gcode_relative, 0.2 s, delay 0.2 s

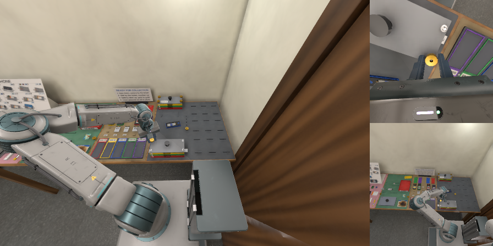R 113 -366 83, 0 -1 -100, 90 44 0, 27. Base. Head -91 47. Camera -78 71 704, -1 -68 -74, -100 2 0

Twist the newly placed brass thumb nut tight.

G91 G1 X-0.3 Y-0.3 Z-0.3 A0.0 B-0.2 C24.2 S33.4
